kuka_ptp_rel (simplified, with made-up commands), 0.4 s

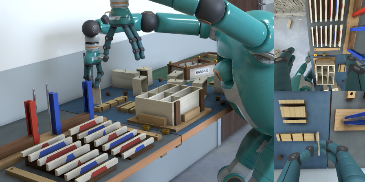R joints 117 45 -82 54 100 -89 -12, 659 -163 125, 0 1 -100, 69 73 1, 0, tips 0 -10 144, 12 6 146, -12 6 146. L joints 138 63 -87 64 -69 107 -17, 583 247 328, -1 0 -100, 63 -77 -1, 126, tips 0 75 145, 12 -74 147, -12 -74 147. Torso joints 392. Base. Camera 753 1672 598, -14 -95 -27, -99 16 -5

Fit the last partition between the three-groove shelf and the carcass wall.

R: PTP_REL {A1 4.21, A2 9.31, A3 -0.06, A4 22.63, A5 3.43, A6 -0.91, A7 14.88}
L: PTP_REL {A1 0.05, A2 0.00, A3 0.01, A4 -0.06, A5 -0.01, A6 0.04, A7 -0.03}
